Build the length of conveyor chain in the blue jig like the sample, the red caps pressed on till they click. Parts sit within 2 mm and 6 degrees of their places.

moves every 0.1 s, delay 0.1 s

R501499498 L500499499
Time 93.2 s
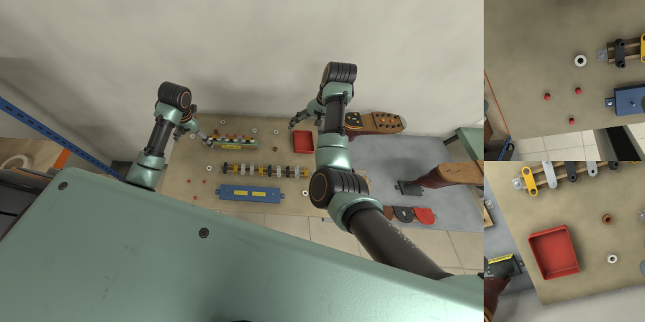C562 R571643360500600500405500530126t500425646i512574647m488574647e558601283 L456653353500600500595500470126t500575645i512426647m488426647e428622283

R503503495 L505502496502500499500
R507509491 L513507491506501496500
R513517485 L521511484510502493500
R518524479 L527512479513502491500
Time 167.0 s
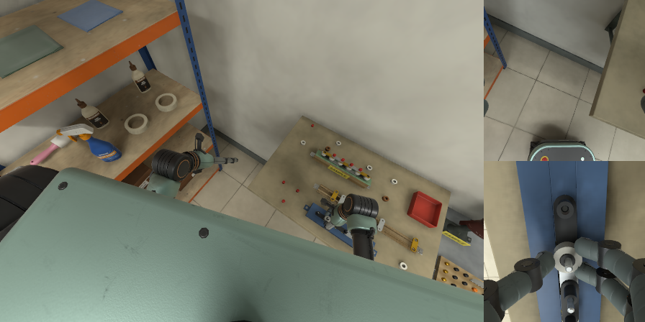C562 R594698283501600501561498579015t500484646i512516646m488516646e570627207 L479648333534578552593480468126t500575645i512426647m488426647e433622230

Rt500499500i500501500m500501500
Rt500498500i500502500m500502500
Rt500496500i500503500m500503500
Rt500495500i500504500m500504500
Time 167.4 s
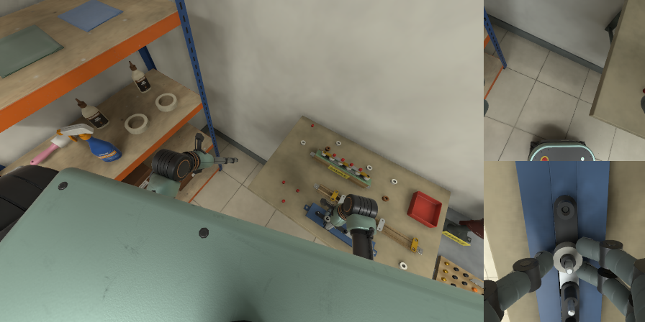C562 R594698283501600501561498579019t500482646i512519647m488518647e570627207 L479648333534578552593480468126t500575645i512426647m488426647e433622230

Rt500493500i500507500m500507500
Ri500504500m500505500
hold
hold
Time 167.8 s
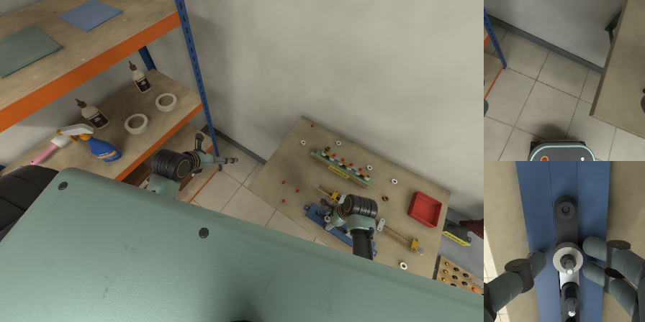C562 R594698283501600501561498579032t500475646i512524647m488524647e570627207 L479648333535578552593480468126t500575645i512426647m488426647e433622230

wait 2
R500493500
R500487500
R500482499
R502480497t500499500i500501500m500501500
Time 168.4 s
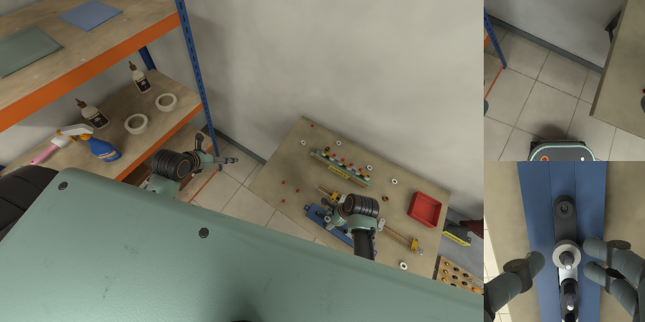C562 R594696283501600501561498579032t500475646i512524647m488524647e571627207 L479648333534578552593480468126t500575645i512426647m488426647e433622230

R514479490
R528482481
R539489475
R545496470
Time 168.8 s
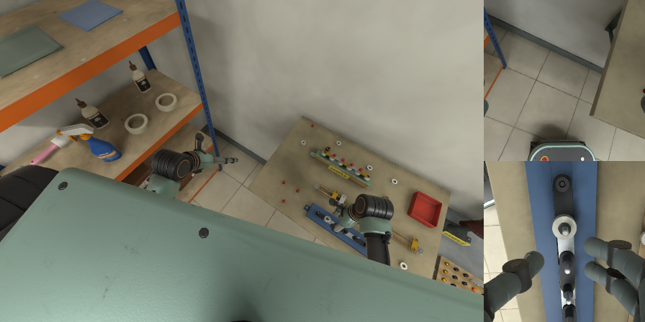C562 R601687278502600501561498579034t500474646i512524647m488525647e586621199 L480648333535578552593480468126t500575645i512426647m488426647e433622230

R547499469
R547499469
R545499471
R545500471
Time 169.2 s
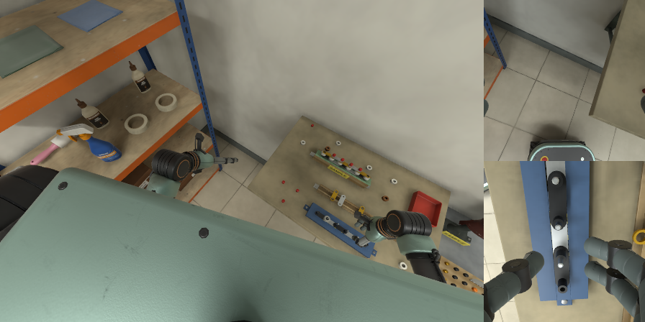C562 R620687266501600501561498579034t500474646i512525647m488525647e607604189 L479648333534578552593480468126t500575645i512426647m488426647e432622231

R546503470499500500500
R545506470
R545510470500500501500
R544513470
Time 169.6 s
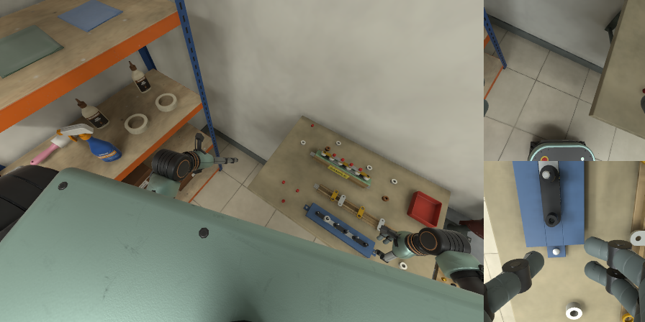C562 R636688255501600500561499579034t500474646i512525647m488525647e617593187 L479648333535578552593480468126t500575645i512426647m488426647e432622230

R542514471500500500500
R539513474
R533510478
R524508483
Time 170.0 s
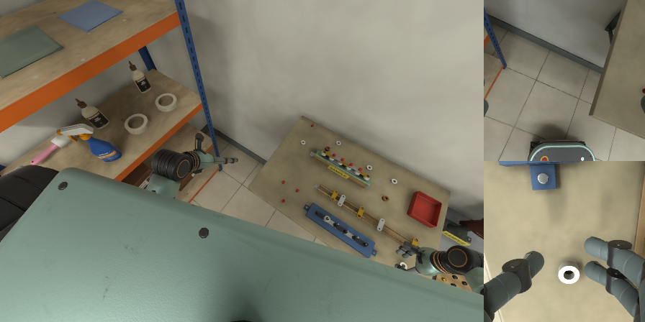C562 R656695242500600500561500579034t500474646i512525647m488525647e620589189 L479648333534578552593480468126t500575645i512426647m488426647e432622230

R513504490
hold
hold
hold
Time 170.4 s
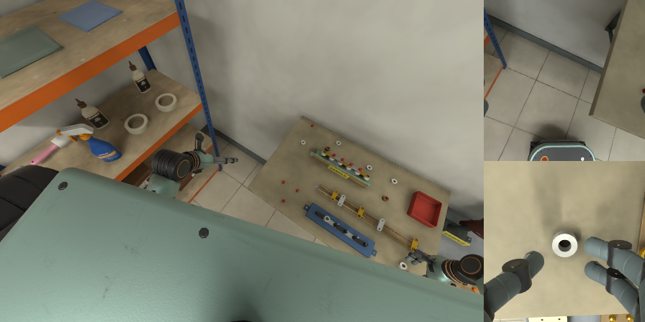C562 R661697239500600501561500579034t500474646i512525647m488525647e620590190 L479648333534578552593480468126t500575645i512426647m488426647e432622230

R499499500
hold
R499503500
R498510501
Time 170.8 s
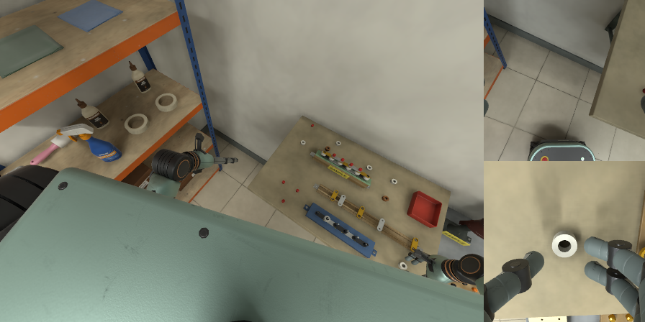C562 R661697239500600500561500579034t500474646i512525647m488525647e620591190 L479648333534578552593480468126t500575645i512426647m488426647e432622230

R497514501
R497514500499500500500
R498509500
hold
